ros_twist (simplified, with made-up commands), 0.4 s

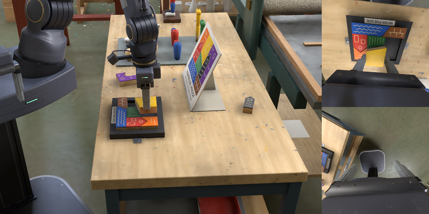R 367 -85 228, 0 0 -100, 0 -100 0, 110. L 359 338 72, 2 2 -100, -82 57 0, 54. Base. Camera 1234 -276 743, -67 51 -55, 61 79 0

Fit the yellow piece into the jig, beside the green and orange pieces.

right_twist: {linear: {x: 0.000, y: 0.000, z: 0.000}, angular: {x: 0.00, y: 0.00, z: 0.00}}
right_gripper: {position: 0.110}
left_twist: {linear: {x: -0.003, y: -0.001, z: -0.007}, angular: {x: 0.00, y: 0.00, z: 0.00}}
left_gripper: {position: 0.046}
cmd_vel: {linear: {x: 0.000, y: 0.000}, angular: {z: 0.000}}
